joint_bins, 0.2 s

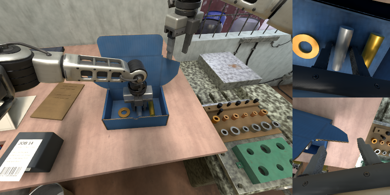R joints 99 22 -84 70 -86 101 -165, 531 -114 246, 0 0 -100, 56 -83 0, 65. L joints 84 17 -105 87 -98 72 -102, 449 32 20, 4 0 -100, 9 -100 1, 38. Torso joints 448. Base. Head 0 49. Camera 118 0 468, 66 0 -75, 0 -100 0

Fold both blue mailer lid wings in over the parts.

128 128 128 128 128 128 128 151 133 129 131 131 132 132 128 88 128 128 128 128 128 128
